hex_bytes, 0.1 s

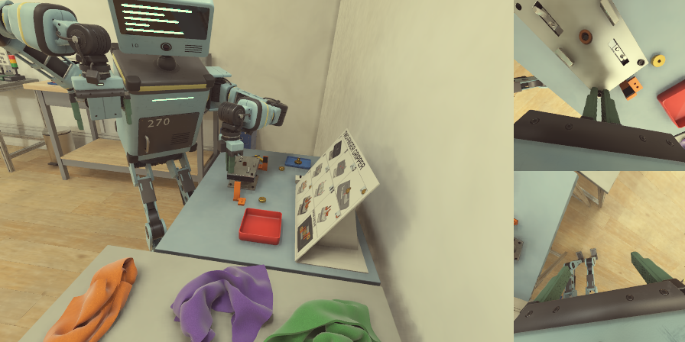R -408 238 727, 0 100 0, -80 0 -60, 110. L -70 438 885, 0 100 0, 49 0 -87, 9. Base. Camera 531, 3 45 89, 100 -7 0

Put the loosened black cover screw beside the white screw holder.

8008008008008008000008048007E4800800800FFF800800800
